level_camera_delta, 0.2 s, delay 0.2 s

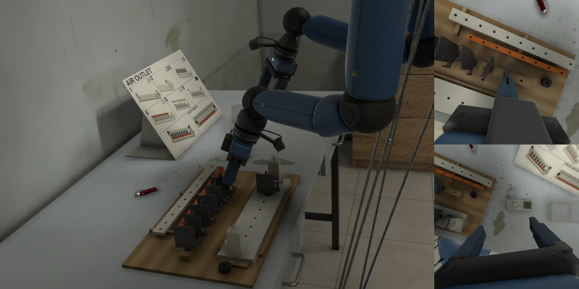R 101 428 1333, -39 91 15, -15 -23 96, 94. L -29 568 1099, -40 91 7, 16 0 99, 2. Base. Camera 645, -4 39 92, 99 10 0

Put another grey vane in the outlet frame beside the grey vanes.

R500500500 L505476498500501500498
